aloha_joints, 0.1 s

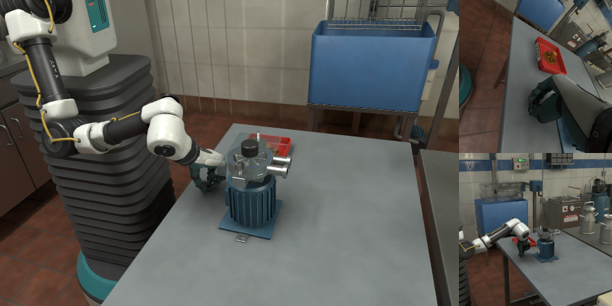R joints 15 19 100 50 -90 -51, 466 -242 16, -1 0 -100, 50 87 0, 9, tips 15 33 124, 24 57 125, 6 59 125, -10 40 64, -21 39 57. Torso joints 340. Base. Camera 754 -887 552, -28 80 -53, 96 29 -6
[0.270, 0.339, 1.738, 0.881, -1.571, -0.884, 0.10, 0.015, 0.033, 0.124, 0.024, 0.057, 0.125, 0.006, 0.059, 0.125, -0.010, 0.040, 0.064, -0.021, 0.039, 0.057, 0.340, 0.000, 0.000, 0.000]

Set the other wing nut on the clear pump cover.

[0.273, 0.345, 1.757, 0.888, -1.584, -0.868, 0.00, 0.017, 0.046, 0.120, 0.023, 0.050, 0.123, 0.005, 0.052, 0.122, -0.010, 0.041, 0.061, -0.020, 0.039, 0.056, 0.340, 0.000, 0.000, 0.000]
